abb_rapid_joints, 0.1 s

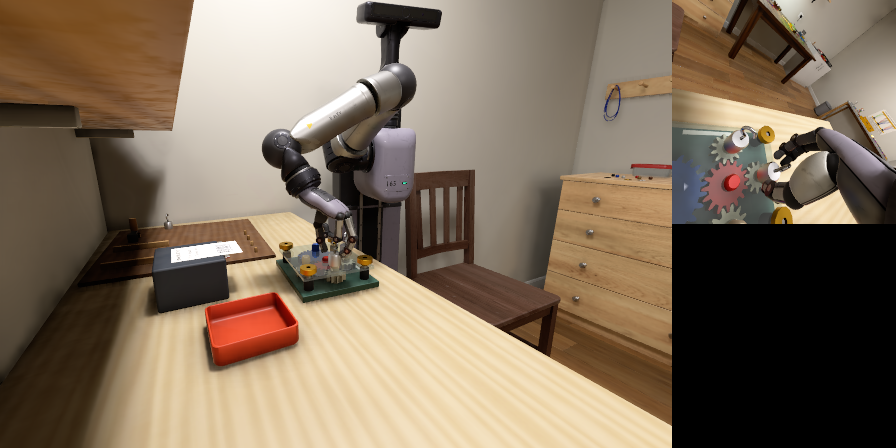R joints 124 -12 -61 109 -88 86 45, 435 -306 858, 0 0 -100, 71 71 0, 26, tips 12 20 104, 20 59 105, 5 59 105, -9 34 54. Torso joints 645. Base. Camera 945 -478 1043, -92 32 -25, 33 95 0
MoveAbsJ [123.6,-12.1,-60.5,109.2,-88.4,86.4,45.2], vmax, fine, tool0;
g_MoveTo 26.3;
Set_thumb [12.1,19.9,104.1];
Set_index [20.5,58.7,105.3];
Set_middle [5.2,59.0,105.3];
Set_ring [-8.6,33.8,54.3];
Set_torso [645.0];
Set_base [0.0,0.0,0.0];

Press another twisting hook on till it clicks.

MoveAbsJ [124.2,-12.3,-60.9,109.1,-89.0,86.8,45.8], vmax, fine, tool0;
g_MoveTo 26.8;
Set_thumb [12.5,20.1,104.2];
Set_index [20.4,58.2,105.3];
Set_middle [5.2,59.1,105.2];
Set_ring [-8.5,33.8,55.0];
Set_base [0.1,0.0,0.0];
